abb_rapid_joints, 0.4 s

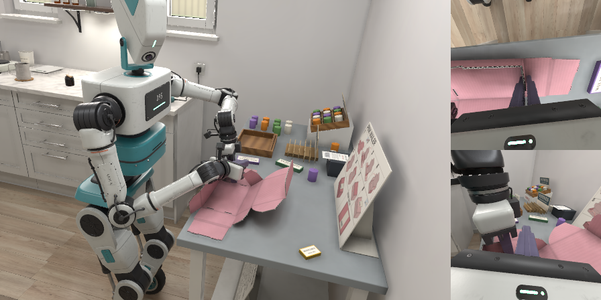R joints 13 5 -25 109 -120 58 -43, 462 104 961, 33 91 -24, 94 -34 0, 0. L joints 73 35 -84 117 -117 92 -96, 424 110 878, 21 1 -98, -5 100 0, 7. Torso joints 373. Base. Camera 623 -1055 1554, -19 89 -42, 97 24 7
T_ROB_R: MoveAbsJ [12.7,5.4,-25.1,109.2,-119.8,57.7,-43.2], vmax, fine, tool0;
T_ROB_R: g_MoveTo 0.0;
T_ROB_L: MoveAbsJ [72.8,34.6,-84.1,117.2,-116.7,91.7,-96.1], vmax, fine, tool0;
T_ROB_L: g_MoveTo 6.8;
Set_torso [372.7];
Set_base [0.0,0.0,0.0];

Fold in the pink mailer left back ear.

T_ROB_R: MoveAbsJ [11.5,5.7,-25.5,107.6,-118.6,56.0,-46.0], vmax, fine, tool0;
T_ROB_R: g_MoveTo 0.4;
T_ROB_L: g_MoveTo 8.4;
Set_base [-0.1,-0.1,0.0];
